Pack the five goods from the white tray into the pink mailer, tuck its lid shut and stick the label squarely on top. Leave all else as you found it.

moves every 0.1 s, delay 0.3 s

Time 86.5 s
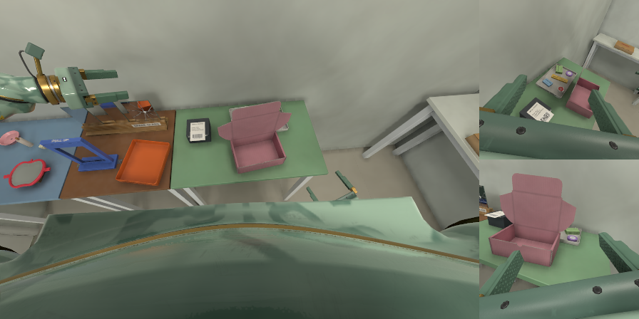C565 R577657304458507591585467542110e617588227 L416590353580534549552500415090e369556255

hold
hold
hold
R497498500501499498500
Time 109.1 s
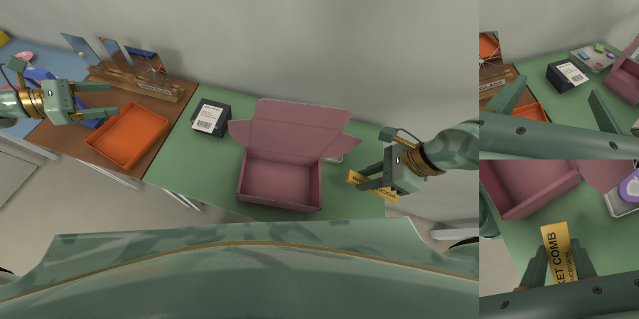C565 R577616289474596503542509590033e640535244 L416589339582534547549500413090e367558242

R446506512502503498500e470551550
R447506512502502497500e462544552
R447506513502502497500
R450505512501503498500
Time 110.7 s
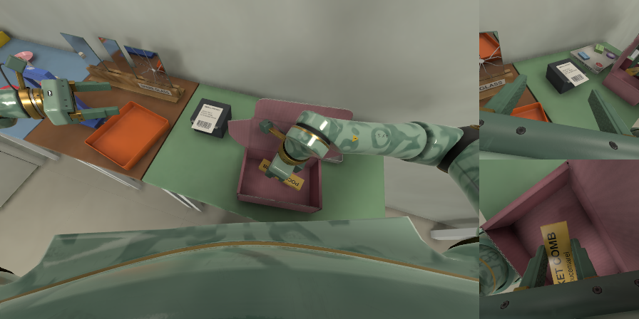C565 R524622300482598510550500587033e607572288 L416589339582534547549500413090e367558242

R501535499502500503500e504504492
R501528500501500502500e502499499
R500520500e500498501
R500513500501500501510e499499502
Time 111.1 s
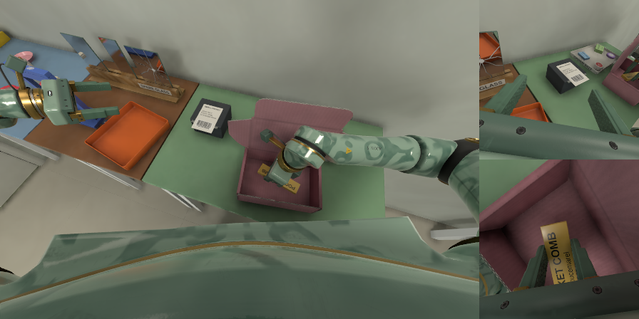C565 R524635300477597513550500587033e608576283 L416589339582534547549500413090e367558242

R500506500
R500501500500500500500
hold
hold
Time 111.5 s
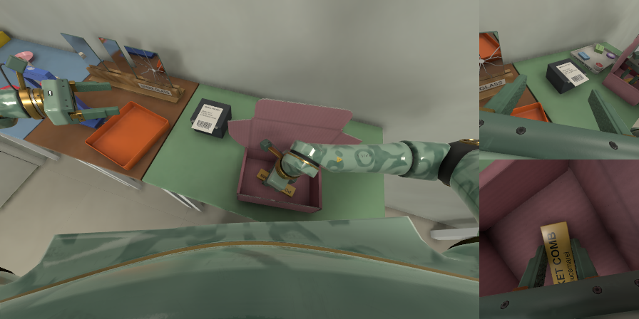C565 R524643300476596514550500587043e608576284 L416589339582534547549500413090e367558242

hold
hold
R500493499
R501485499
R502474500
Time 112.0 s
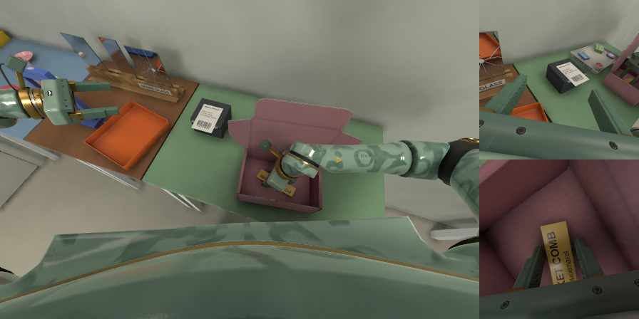C565 R524643300476596513550500587043e608576284 L416589339582534547549500413090e367558242

R503464499
R507462497499498501500
R514466495499497501500
R522474492498496501500
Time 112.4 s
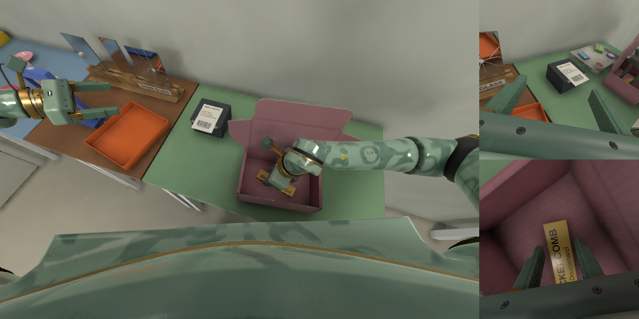C565 R525634300476596514550500587043e610571285 L416589339582534547549500413090e367558242

R530480489497494501500
R539486486496492502500
R546490483496491503500
R550492481496490503500
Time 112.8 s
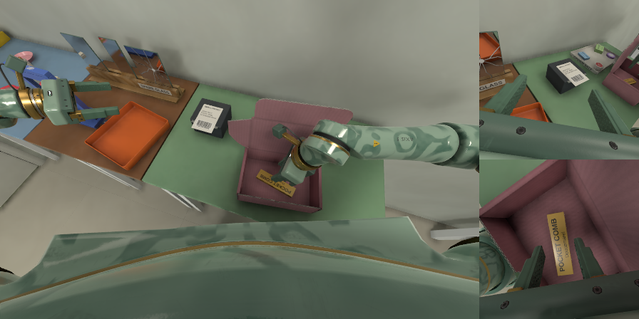C565 R532621297474596510545503589043e620562280 L416589339582534547549500413090e367558242

R551493481495490503518
R551493482495490503500
R551493485495490503500
R551491488495489503500
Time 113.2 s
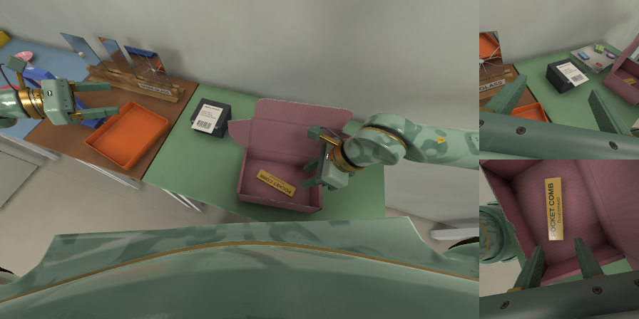C565 R552617290469595501532509594043e635547259 L416589339582534547549500413090e367558242

R552490492495489504500
R548489499496489504500
R542489506496489504500
R534489514497489504500
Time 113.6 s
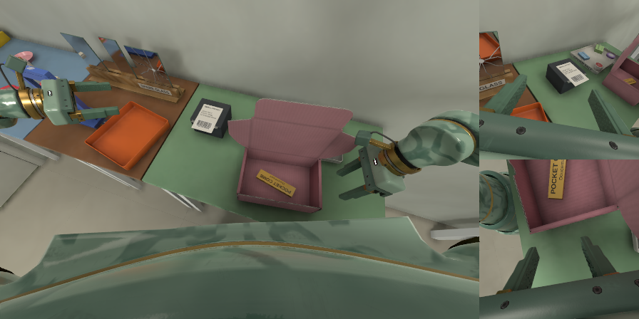C565 R574614285466593490517517597061e640533240 L416589339582534547549500413090e367558242

R526489522498490504500
R518488531498492504500
R510489538498493504500
R501491544499492504500
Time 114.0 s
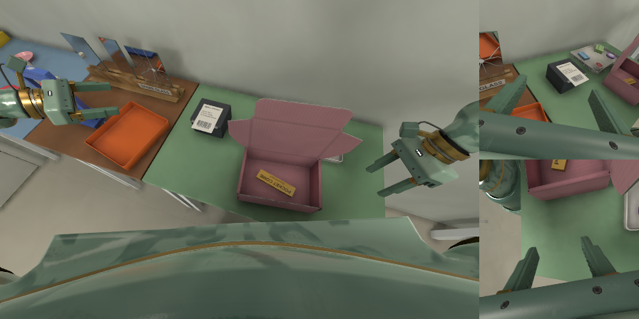C565 R591609288463591480501522598061e640532239 L416589339582534547549500413090e367558242

R493494545501491504500e490522545
R483498544502489504500e486519547
R476503541502488505500e482517548
R467509538503486505500
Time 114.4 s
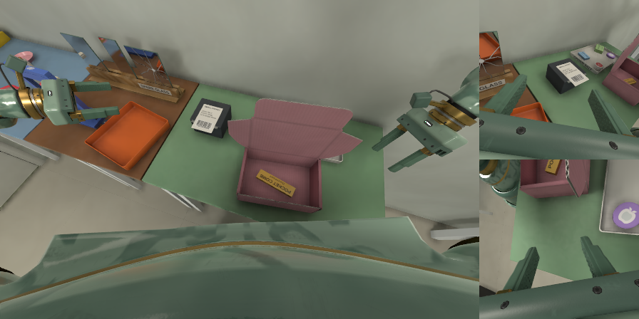C565 R595605305459587473488524596061e637541255 L416589339582534547549500413090e367558242

R462513534504485505500
R458516529504484504500
R456518524504484504500
R454520521505484504500
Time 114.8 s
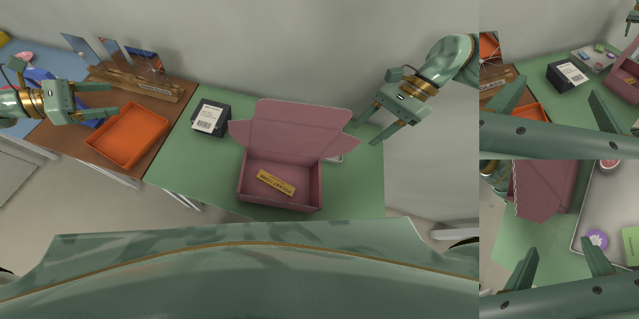C565 R583607323459585468468520593061e628548275 L416589339582534547549500413090e367558242

R452521519505484505500
R453521517505485504500
R454521516505485504500
R457519515505486504500
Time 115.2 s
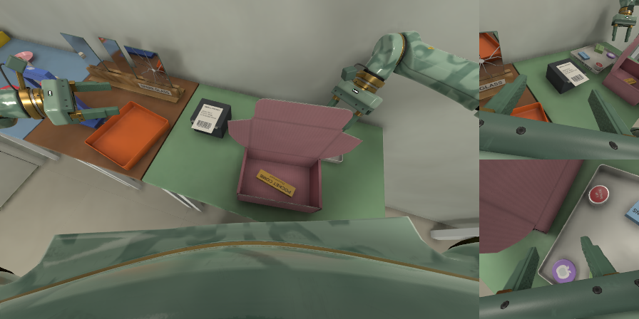C565 R564614333461584463446512583061e614555291 L416589339582534547549500413090e367558242

R461517513505488504500
R471513510504491503500
R483508506502495501500
R493503503501498500500
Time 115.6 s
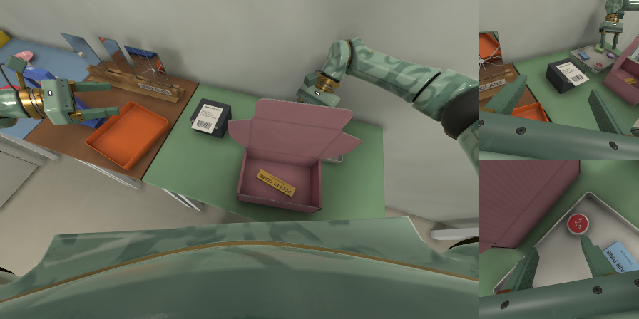C565 R545623340465584459428504570061e597560301 L416589339582534547549500413090e367558242

hold
hold
hold
R498504497500500500497
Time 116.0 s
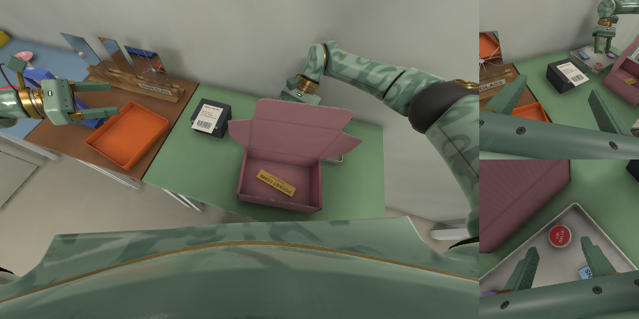C565 R538626342466585459423501564061e591561303 L416589339582534547549500413090e367558242

R496509494500500500496
R493517490
R491523487
R492526488
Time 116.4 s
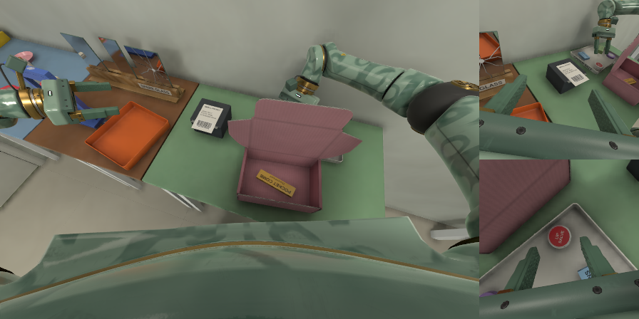C565 R537628341466585459423501564057e591562303 L416589339582534547549500413090e367558242

R494524492500500500497
R496519495500500500496
R498513497500500500497
R500506499
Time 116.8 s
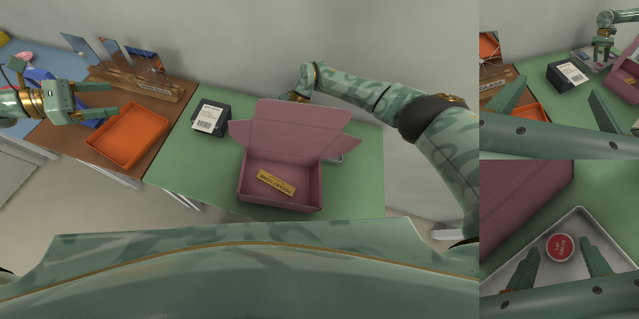C565 R534638337466585459423501564054e589568301 L416589339582534547549500413090e367558242

R500502500501500500497
R500500500
R501499499500500500497
hold
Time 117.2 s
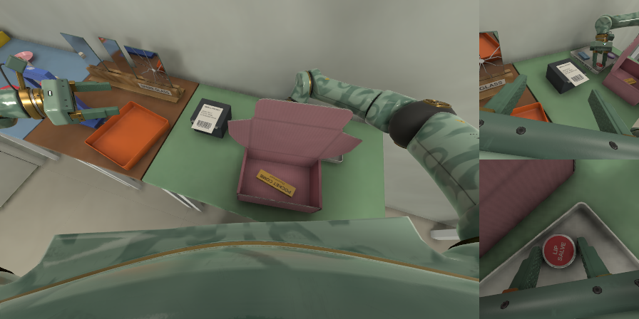C565 R533642336466585459423500564048e588569301 L416589339582534547549500413090e367558242

R500499500500500500497
hold
hold
hold
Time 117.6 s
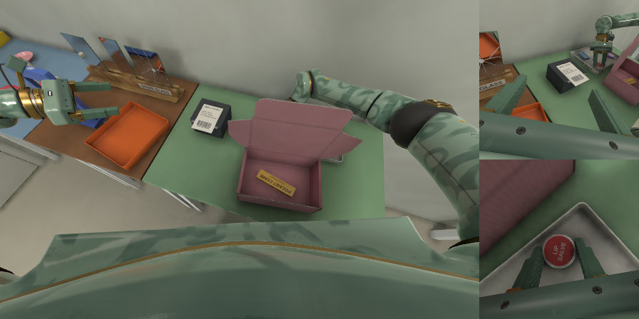C565 R533642336466585459423500564045e588569301 L416589339582534547549500413090e367558242

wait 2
R500493500
R502486501
R506479501500501500500
R511475499501503500500
R520477498502505500500
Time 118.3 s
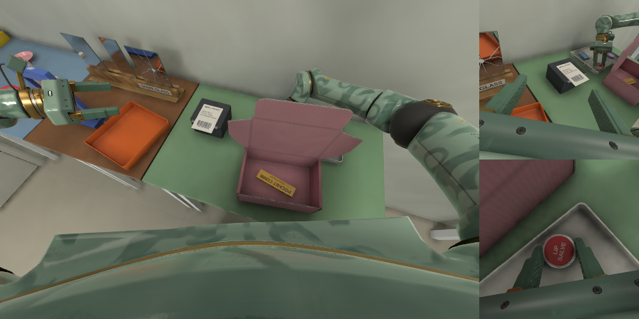C565 R533640336466585459423500564044e589568301 L416589339582534547549500413090e367558242

R528482495502507500500
R537484494502510500500
R545486492502512500500
R549486490503514500500
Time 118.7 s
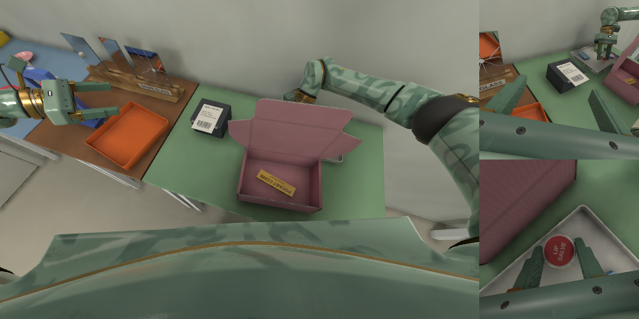C565 R540631336464586463427499568044e601563297 L416589339582534547549500413090e367558242

R550485488503514499500
R550485485503515499500
R547486483503516499500
R545487477502517499500
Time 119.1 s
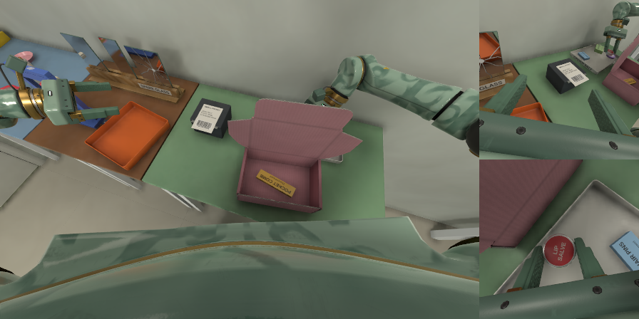C565 R559624332458587474441496581044e619558283 L416589339582534547549500413090e367558242

R541487472501517500500
R534489467500517500500
R526491463500517500500
R516493459499516500500
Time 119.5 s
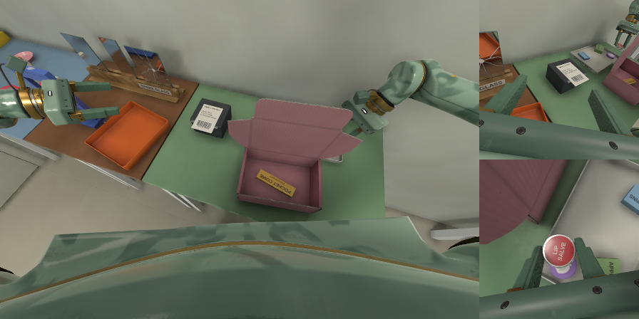C565 R579619324455589488463493592044e633549263 L416589339582534547549500413090e367558242

R507495457498515500500
R497497458498514501500
R489499462498512501500
R481500470497510501500
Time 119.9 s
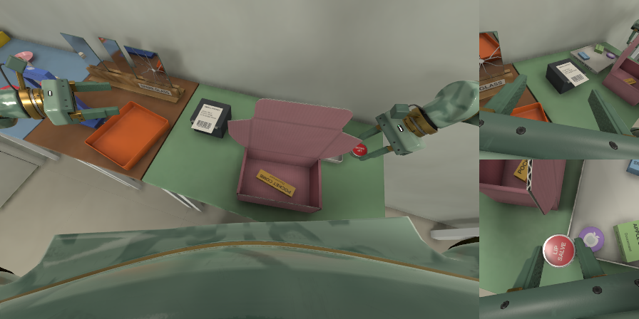C565 R589615308453588500487493599044e639535244 L416589339582534547549500413090e367558242

R474501477498509501500
R464503484498508502500
R455504490498507502500
R449505498498506502500
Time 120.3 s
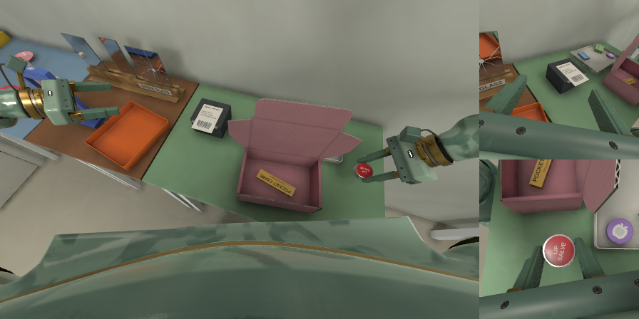C565 R583615293453588505504496600044e640527236 L416589339582534547549500413090e367558242

R448505504499504502500
R448505508500503501500
R447505511500502501500
R447505514500501502500
